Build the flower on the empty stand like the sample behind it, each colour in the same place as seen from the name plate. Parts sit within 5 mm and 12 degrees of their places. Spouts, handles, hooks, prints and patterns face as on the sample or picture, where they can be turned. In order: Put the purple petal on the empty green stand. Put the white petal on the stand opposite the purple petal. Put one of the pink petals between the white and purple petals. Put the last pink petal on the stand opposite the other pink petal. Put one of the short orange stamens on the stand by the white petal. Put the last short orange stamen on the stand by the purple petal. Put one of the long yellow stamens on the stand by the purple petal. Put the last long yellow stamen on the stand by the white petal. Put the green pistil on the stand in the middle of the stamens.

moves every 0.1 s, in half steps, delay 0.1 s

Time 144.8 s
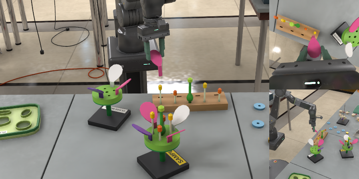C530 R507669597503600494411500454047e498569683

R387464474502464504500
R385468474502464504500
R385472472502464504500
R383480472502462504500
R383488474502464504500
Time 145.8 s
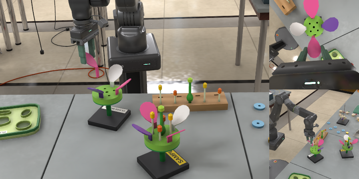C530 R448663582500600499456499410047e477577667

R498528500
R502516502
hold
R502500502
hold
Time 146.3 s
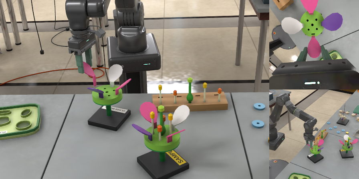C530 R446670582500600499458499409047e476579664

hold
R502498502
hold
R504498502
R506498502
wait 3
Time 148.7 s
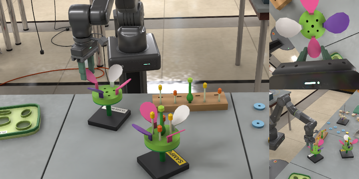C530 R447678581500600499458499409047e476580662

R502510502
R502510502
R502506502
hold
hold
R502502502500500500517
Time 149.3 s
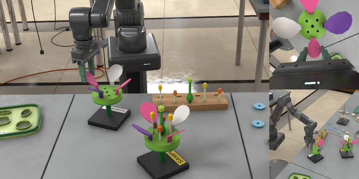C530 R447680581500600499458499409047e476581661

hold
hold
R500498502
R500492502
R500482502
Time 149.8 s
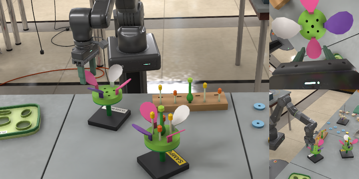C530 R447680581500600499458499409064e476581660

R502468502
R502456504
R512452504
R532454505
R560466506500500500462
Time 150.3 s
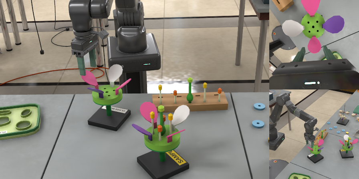C530 R449670582500600499458499409064e477579664

R590482505
R608496508
R616504508
R616510508
R614518510
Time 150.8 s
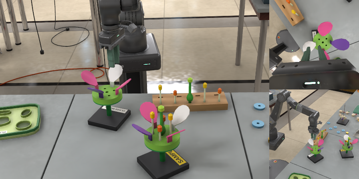C530 R476668583499600499458498409026e487575669

R614524508502500498500
R612528508
R610534508
R608538510
R604544507
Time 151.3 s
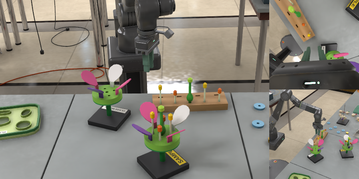C530 R507676585500600500458500409026e500576669

R596554507
R578558507500502500500
R552558506
R526552503500500498500
R508538502
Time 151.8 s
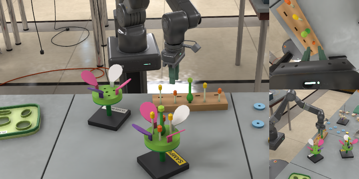C530 R528692586499600500457500410026e512582664

R500522502
R498508502
R498502502
hold
hold
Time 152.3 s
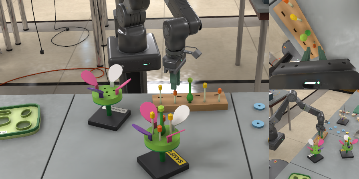C530 R528696586500600500457500410026e513584661

hold
hold
R496498502
hold
R496498502
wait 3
R500518502
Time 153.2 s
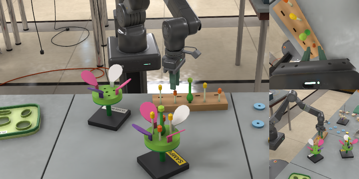C530 R528696586500600500457500410026e513584661

R500538502
R500540500
R500528500
R500514502
hold
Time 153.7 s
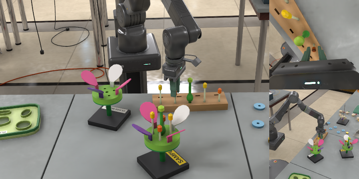C530 R528704586500600500457500410026e515588658

hold
R498498502500500500485
hold
R498500502
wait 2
R500498500500500500497
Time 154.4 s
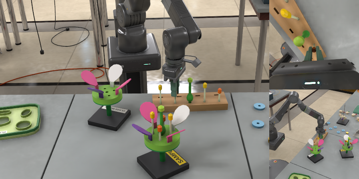C530 R528705586500600500457500410013e515588657

hold
R500498502500500500497
R498498502498500500497
R498498502498500500497
R498498502500500500497
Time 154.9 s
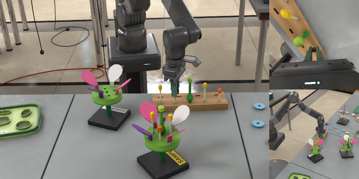C530 R528705586500600500457500410013e515588657

R500500502500500500497
R500500502500500500497
R498498502500500500497
R498498502500500500497
R498494502500500500497
R500488502500500500497
R500478502500500500497
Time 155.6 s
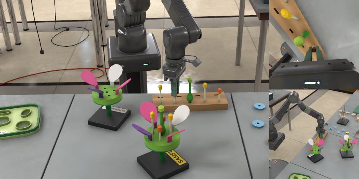C530 R528704586500600500457500410013e515588658

R498468502500500500497
R494448502500500500497
R488426502500500500497
R474406499500500500497
R456394497500500498497
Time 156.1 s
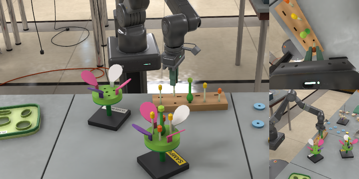C530 R526690586500600500457500410013e512583663

R434396496500500498497
R412406493500500500497
R396424493502500502497
R384444492502500500497
R378462490500500500497
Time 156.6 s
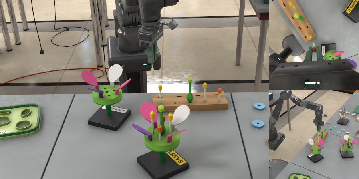C530 R504665584500600501457501410013e500575671

R372478490500500502497
R372494490500500502497
R376512492500500500497
R394528493500500500497
R424542495500500502497
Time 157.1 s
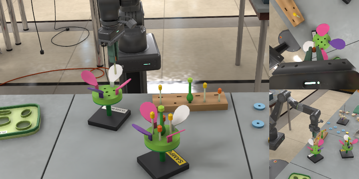C530 R470664581501600501457501410013e487576668

R458544499500500502497
R484534501500500500497
R498520502498500500497
R502510502500500502497
R502502502500500502497
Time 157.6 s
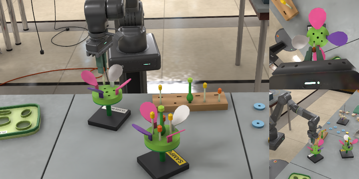C530 R461673580500600501457501409013e482579663

R502500500500500500497
R502498502500500500497
R500498502500500500497
R500498502498500500497
R500498502498500500497
R502498504500500500497
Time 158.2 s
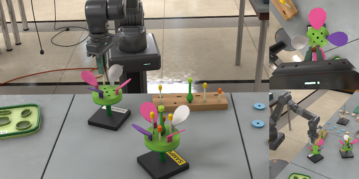C530 R461673580500600501458501409013e482579663

R502498502500500500497
R502498502500500500497
R502498502500500500497
R504498502500500500497
R502500502500500500497
R500500502500500500497
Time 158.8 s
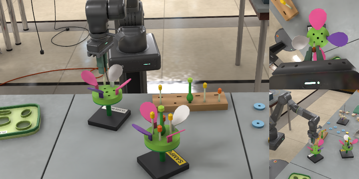C530 R462673580500600501458501409013e483579663

R500498502500500500497
R502498502500500500497
R500502502500500500497
R498508502500500500497
R500510502500500500497
R500508502500500500497
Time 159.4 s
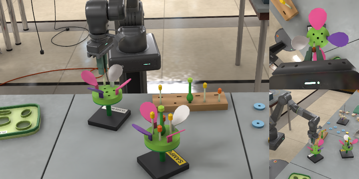C530 R462674580500600501458501409013e483579662

R500508502500500500497
R500508502500500500497
R502510502498500500497
R502510502498500500497
R500508504500500500497
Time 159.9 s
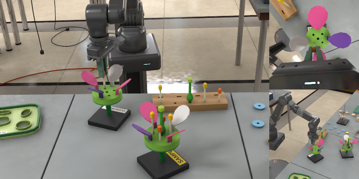C530 R462677580500600501458501409013e482580661

R500508502500500500506
R500508502
R502508502
R502510502
R500510502
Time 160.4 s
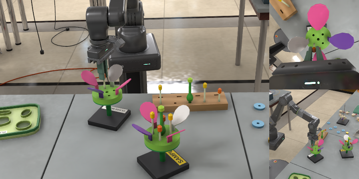C530 R462679580500600501458500409013e482581661

R500508502
R502508502
R502508502
R500508502
R500504502
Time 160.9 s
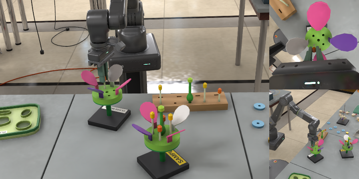C530 R462682580500600501458500409013e482581660

hold
hold
R500502502
R500500502500500500510
hold
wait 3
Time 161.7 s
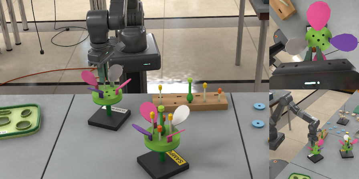C530 R462682580500600501458501409013e482581659

hold
R502494502
R502488502
R500482502
R500470502
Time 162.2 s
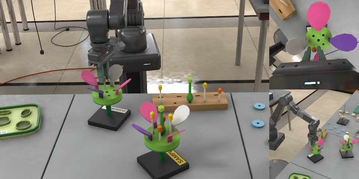C530 R462681580500600501458501409023e482581660

R504460502
R528460503
R560466506500500500503
R594478507
R616490508
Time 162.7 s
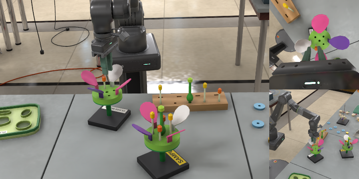C530 R468672580500600500458500409023e485578664

R626500508
R628506508
R628510508
R626514508
R626516508
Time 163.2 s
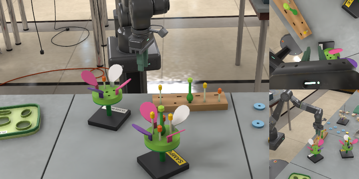C530 R502673582500600501457500409026e499577667

R626518508
R624522508
R624526508
R624528508
R622530510
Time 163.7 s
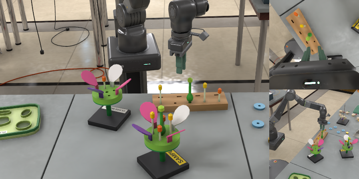C530 R537679584500600501457500409026e515582665

R618536508
R608542508498498500500
R584544507
R556544506
R524536503
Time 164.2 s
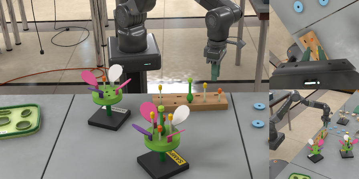C530 R568690586499600500458500409026e532592662

R506526500
R496514502
R496504502
hold
hold
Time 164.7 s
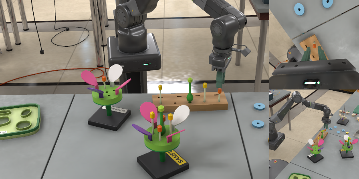C530 R571696586499600500458500409026e535595660

hold
hold
R496498502
R494498502
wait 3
R498516502
R498536502
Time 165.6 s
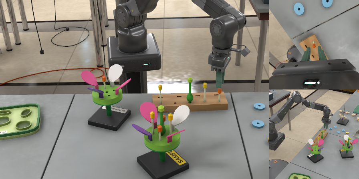C530 R571696586500600500458500409026e534595660

R498538502
R498530502
R498514502
hold
hold
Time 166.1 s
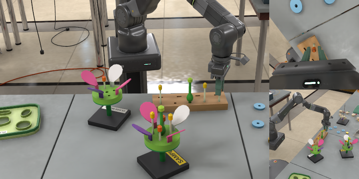C530 R571705586499600500458500409026e536598658

R498498502500500498485
hold
R498500500
hold
R500500502500500500497
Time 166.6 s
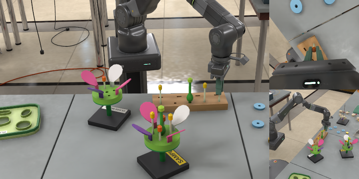C530 R571705586500600500458500409013e536598658

hold
R498500502500500500497
R498500502500500500497
R498500502500500500497
R498500502500500500497
R498500502500500500497
R498496502500500500497
R498490502500500498497
R498476502498500498497
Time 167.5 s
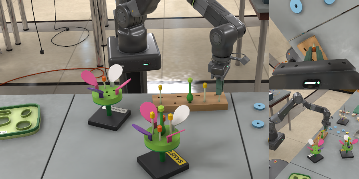C530 R571705586499600500458500409013e536599658

R498464502498500500497
R496448502500500500497
R490434500502500500497
R478416497500500500497
R462400495500500500497
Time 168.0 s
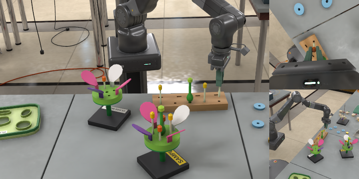C530 R570693586500600500458500409013e533594661

R446396492500500500497
R430404490500500500497
R418416487500500500497
R406428487500500500497
R396442485500500502497
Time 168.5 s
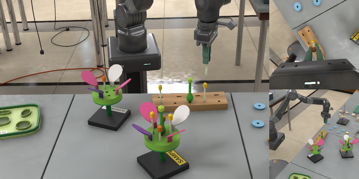C530 R554668583500600500458500409013e521584666

R391454482500500502497
R389462482500500500497
R387472482500500500497
R385480482500500500497
R383488482500500502497
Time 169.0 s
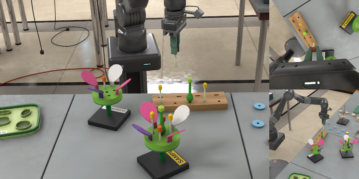C530 R525655577500600500458500409013e508579667

R383496482500500502497
R385504482498502500497
R385512480498502500497
R385518482500500502497
R389528482500500502497
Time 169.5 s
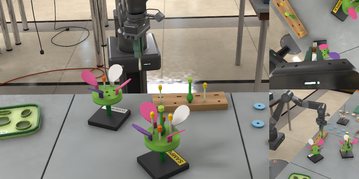C530 R492655572500600499458499409013e495579663

R397538483500500500497
R414546487500500500497
R442552492498500502497
R470546497498500502497
R490534502500500502497
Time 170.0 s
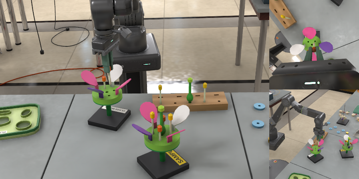C530 R467667567500600499458500409013e485585655

R500520502500500500497
R502510502500500500497
R500502502500500500497
R502498502500500500497
R502498502498500500497
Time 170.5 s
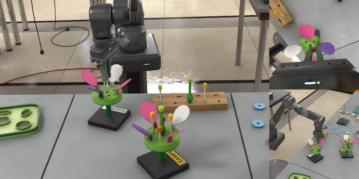C530 R466673567500600500458500409013e484586654

R502498502498500500497
R500498502500500500497
R500500502500500500497
R500506502500500500497
R502508502500500500497
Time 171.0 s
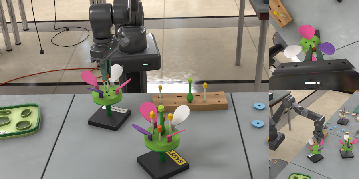C530 R466673567500600499458499409013e484586654

R502508502500500500497
R502508502500500500497
R500510502500500500497
R500510502500500500497
R500510502500500500497
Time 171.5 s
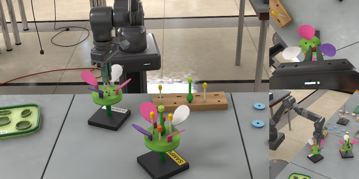C530 R466676567500600499458499409013e484587653

R500510502500500500497
R500508502500500500497
R500508502500500500506
R500508502
R500508502
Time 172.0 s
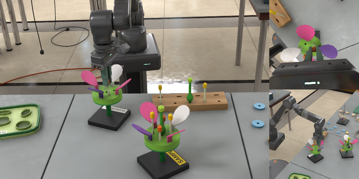C530 R466678567500600500458500409013e484587652

R500508502
R500508502
R500508502
R500508502
R500508502
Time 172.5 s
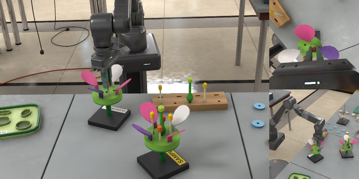C530 R466681567500600500458500409013e484588651

R500506502
hold
R500504502
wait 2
R500502502
R500498502500500502510
hold
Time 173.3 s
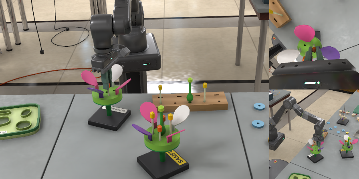C530 R466682567500600500458500409013e484588651

hold
hold
hold
R502490504
R502482504
